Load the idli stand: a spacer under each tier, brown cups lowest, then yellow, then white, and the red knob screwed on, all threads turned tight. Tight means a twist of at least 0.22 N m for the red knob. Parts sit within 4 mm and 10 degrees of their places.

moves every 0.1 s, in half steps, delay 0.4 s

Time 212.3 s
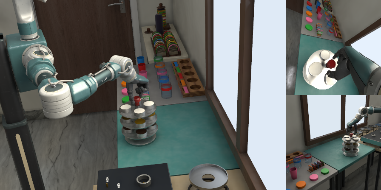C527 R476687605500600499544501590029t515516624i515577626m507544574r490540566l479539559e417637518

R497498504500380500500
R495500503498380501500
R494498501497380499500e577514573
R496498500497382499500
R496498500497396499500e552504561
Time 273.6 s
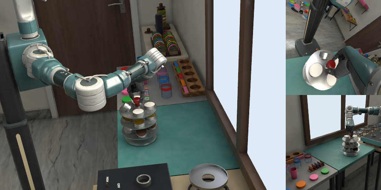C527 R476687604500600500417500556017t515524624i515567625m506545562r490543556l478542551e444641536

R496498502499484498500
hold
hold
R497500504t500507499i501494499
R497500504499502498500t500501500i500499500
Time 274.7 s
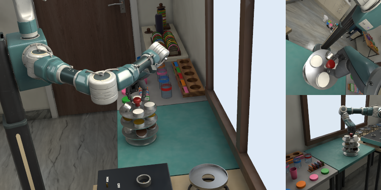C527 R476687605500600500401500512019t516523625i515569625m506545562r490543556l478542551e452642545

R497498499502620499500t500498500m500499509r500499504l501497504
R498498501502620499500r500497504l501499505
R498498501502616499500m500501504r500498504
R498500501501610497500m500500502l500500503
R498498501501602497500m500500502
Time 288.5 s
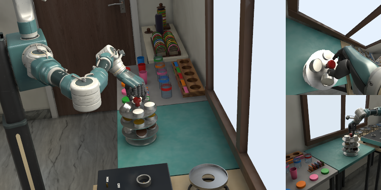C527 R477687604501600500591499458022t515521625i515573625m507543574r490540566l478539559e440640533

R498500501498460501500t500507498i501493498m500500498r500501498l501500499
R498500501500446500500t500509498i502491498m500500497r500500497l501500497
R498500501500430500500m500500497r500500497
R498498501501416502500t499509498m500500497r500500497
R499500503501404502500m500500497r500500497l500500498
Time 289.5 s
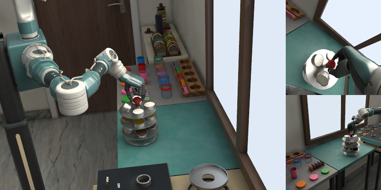C527 R477687604499600498599501511016t516525624i516568625m507544569r490540562l479540556e427638523

R499498503501410502500m500501497r500501498l500501498
R497498504500406500500
R497498504500400500500
R497498504500392500500t500509498r499502499l500501499e564510532
R497498504500384500500
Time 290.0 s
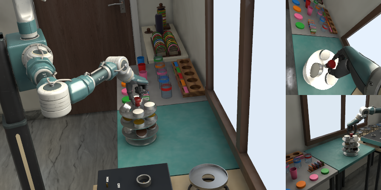C527 R477687604500600499560501580016t515525624i516569625m507544565r491540558l479540553e416636518

R496498505500380500500
R496498505498380501500e589512566
R496498505498382501500
R496498505497388499500
R495498503497400499500
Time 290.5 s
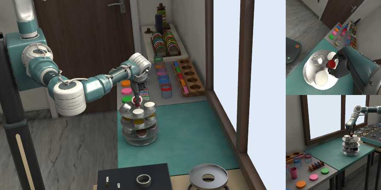C527 R477687604500600499477501597017t516525624i516568625m507545563r490542556l478542551e429638524

R495498503497414499500
R495500503498434501500e531500538
R496500502497452499500
R496498502497472499500
hold
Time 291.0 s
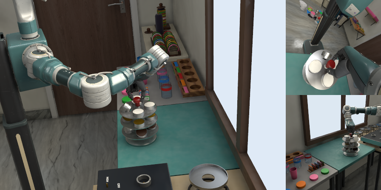C527 R476687605500600500407500537017t517524624i516568625m507545563r490542556l478542551e448641540

hold
R496500502t498508498i500493498r500501500
R496500502496502497500t499504499i500497499
R496500502498524496500t500499500i500501500r500499500
R496500502499552498500r500499500
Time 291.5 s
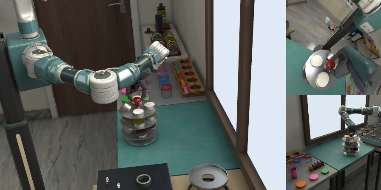C527 R476687605500600500400500501017t517524624i516568625m507545563r490542556l478542551e452641546

R497500499499584498500t500498500i500502500
R497500499499606498500t500498500i500502500e444490437
R498498496501616497500t500497500i500504500
R496498497504620498500t500496500i500505500m500499505r500500503l500498504
R497498499502620499500t499497500m500498507r500499504l500499503
R498498501502620499500i500503500m500498507r500499507l501498506
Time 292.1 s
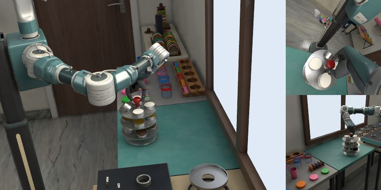C527 R476687605501600499405501532020t516522625i516569625m507545563r490542556l478542551e449641541

R500498500501616497500m499500506l500500503
R498500501501610497500m499501504r500499504l500500503
R498500501501604497500r500500502l500500502
R496500502501596497500m500500502r500500502
R496498502501592497500m500500501r500500502
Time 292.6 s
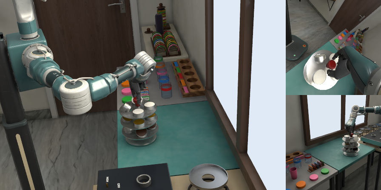C527 R476687604500600498477501597026t516518625i515575625m507543569r490541560l478540555e429639525

R496498502502592499500l501500501
R496498502502592499500
R498500501502594499500l500499501
R498500501501600497500l500499501
R499498503499606498500
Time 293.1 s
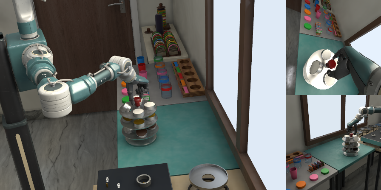C527 R476687604500600498560501580027t516518625i516576625m506543574r490540565l478540558e416636518

R499498503499612498500e602516561
R498498501500610500500t499505500i499496500
R498498501499594498500
R496500500498566501500t500505500i500496500
R496500500498536501500t500505500i500495500
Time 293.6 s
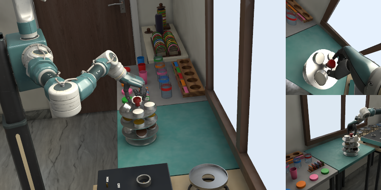C527 R476687604501600499600499510027t516518625i516576625m506543574r490540566l479539560e426639523

R496498500498510501500t500505500i500495500
R496498500498488501500t500499500i500495500
R498500501498474501500t500501500i500499500
R498500501498460501500t500506499i501495499m500500499r500500499l500500499
R496500502498444501500t500511498i501492498m500500497r500500497l501500497
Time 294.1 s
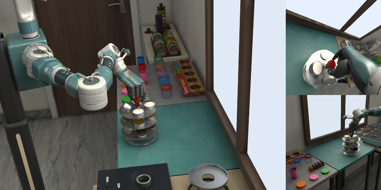C527 R477687604501600500583499445019t515523625i515571625m506543574r490540566l479539560e444642536

R498498501500428500500
R498498501501416502500t500509498m500500497r500500497l501501497
R499498503501406502500t500510498i501492498m500500497r500500497l501500497
R499498503500400500500i501491498m500500497r500500497l500500498
R497498504502400499500m500500497r500500497l500500498
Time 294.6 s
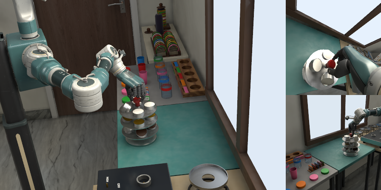C527 R476687604500600499595499467017t515524625i515569625m506543573r490540565l479539559e438641531

R497498504503404501500m500500497r500500497l500500498
R497498504503408501500
R499498503502410499500t500507499i501493499m500500497r500501498l500501498
R497498504500410500500t500506499i501494499m500501498l500501499
R497498504500406500500t500505499i501495499m500501500r499502500l500501500
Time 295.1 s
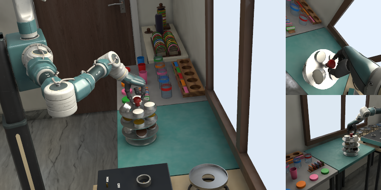C527 R477687604500600498590501545016t516525625i515569625m506543568r490540560l479539554e419636519

R497498504500400500500m500500502r499501501l500500502
R497498504500392500500m500500503r500501502e564512532
R496498505498384501500r500500502
R496498505498380501500e585510555
R493498504498380501500
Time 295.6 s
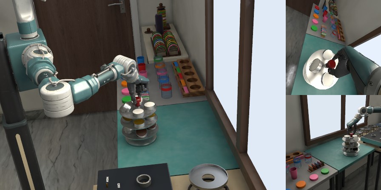C527 R477687604500600499532501595017t515525625i515569625m506544565r490541558l479540552e419636519

R495498503498384501500t499508498i501494499
R495498503498388501500t499509498r500500499
R495498503498400501500t499510498i501493499m500500499l500501499e559500561
R495498503497414499500t499510498i501492499m500500498r500501498
R494498501497434499500t499511498m500500497r500501498l500501498
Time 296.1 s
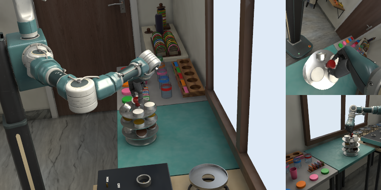C527 R477687604501600499440501580017t516524625i515569625m506544567r490541560l478540554e438640530

R494500501497454499500i501492498r500501498
R496500500497472499500m500501498r500501498l500500498
hold
hold
Rt500508498i501494499
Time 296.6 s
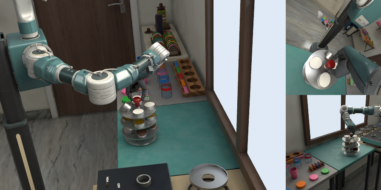C527 R476687605500600500401500513017t515524625i515568626m506544565r490542558l478541553e451641544

R497500499498504501500t500504499i500497499
R497498499500524500500t500499500i500501500
R497498499500552500500
R496498497499584498500t500498500i500502500
R496500497500606500500t501498500i500502500
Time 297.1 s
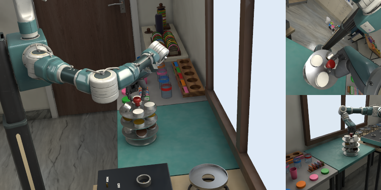C527 R476687605501600499400501501017t515524625i515568625m506545563r490543557l478541551e452641546

R499498498502616499500t501496500i500504500
R498498501502618499500t501495500i500505500m500499505r500498503l500500501e422484428
R499498503501620497500t500497500m500500506r500499503l501498505
R498498501501620497500m500500506r500498507l501499504
R498498501501616497500i500501500m500500505l501498504
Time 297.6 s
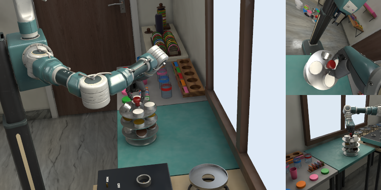C527 R476687604500600499419501559022t515521625i515571625m506545563r490543557l478541551e445641538

R500498500501612497500m500499505r500500503l501499503
R498498501501604497500r500500502l501499503
R498498501501596497500r500500502
R496498502502592499500
R496500502502592499500l500500501
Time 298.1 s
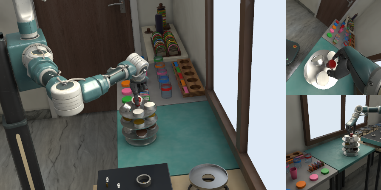C527 R476687604500600498506502600027t515518625i515575625m506544571r490541563l479539556e425638522

R496500502502592499500
R498500501499594498500
R498498501499600498500
R499498503499606498500e580516541
R499498503499612498500
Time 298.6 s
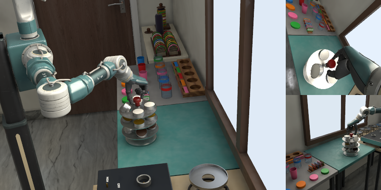C527 R476687604500600499577501564027t515518625i515576625m506544574r490541565l479538559e416636518

R498498501499610498500t500505500i500496500e602514570
R498500501499594498500t500506500
R497498499497568499500t500506500i500496500
R496498500498536501500t500506499i500496500
R496500500499510503500t500500499i500496500
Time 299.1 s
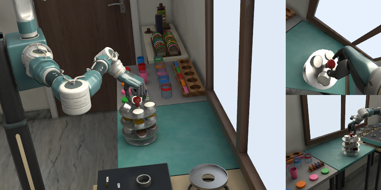C527 R477686604500600500598500480027t515518625i515576625m506544574r490541566l479538559e431639526

R496500502499488503500i500496500
R498500501498474501500i500496500
R498498501498458501500t501501500i500499500
R496498502500444500500t501506500i501495499m500500499r500500499l500501499
R496498502500430500500t500504500i500497499m500500497r500500497l500501498
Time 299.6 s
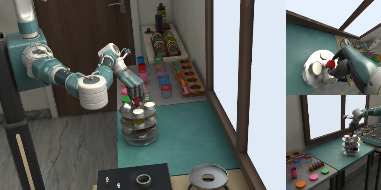C527 R476687604500600500583500445019t515523624i515570625m506544574r490541566l479538559e444641536

R496500502500416500500t500504500i500496499
R499500503501404502500t499504499i500494499m500500497r500500497l501500498
R499498503503400501500t499505499i501493499m500500497r500500497l501501498
R497498504503402501500t499505499i501492499m500500497l501501498
R496498502502406499500t499506499i501491498m500500497r500500497l500500498
